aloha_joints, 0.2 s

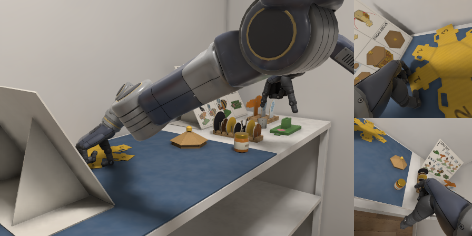R joints 66 59 -67 127 48 -98 40, 425 -235 167, 0 0 -100, 100 0 0, 72, tips 15 -12 123, 16 105 124, 6 43 74, -10 40 66, -21 39 60. L joints 12 66 -64 37 18 -84 91, 676 262 2, 0 0 -100, -40 -92 0, 29, tips 16 -17 107, 16 -77 107, 6 -44 74, -10 -40 66, -22 -39 60. Torso joints 578. Base. Camera -196 596 340, 79 -58 -21, -59 -81 0
[0.214, 1.146, -1.119, 0.645, 0.317, -1.469, 1.591, 0.30, 0.016, -0.017, 0.107, 0.016, -0.077, 0.107, 0.006, -0.044, 0.074, -0.010, -0.040, 0.066, -0.022, -0.039, 0.060, 1.147, 1.037, -1.171, 2.215, 0.832, -1.713, 0.690, 0.75, 0.015, -0.012, 0.123, 0.016, 0.105, 0.124, 0.006, 0.043, 0.074, -0.010, 0.040, 0.066, -0.021, 0.039, 0.060, 0.578, 0.000, 0.000, 0.000]

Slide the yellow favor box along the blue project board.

[0.216, 1.146, -1.120, 0.649, 0.317, -1.471, 1.592, 0.14, 0.016, -0.020, 0.106, 0.016, -0.073, 0.107, 0.006, -0.044, 0.074, -0.010, -0.040, 0.066, -0.022, -0.039, 0.060, 1.148, 1.037, -1.171, 2.217, 0.832, -1.714, 0.691, 0.75, 0.015, -0.012, 0.123, 0.016, 0.106, 0.124, 0.006, 0.043, 0.074, -0.010, 0.040, 0.066, -0.021, 0.039, 0.060, 0.578, 0.000, 0.000, 0.000]
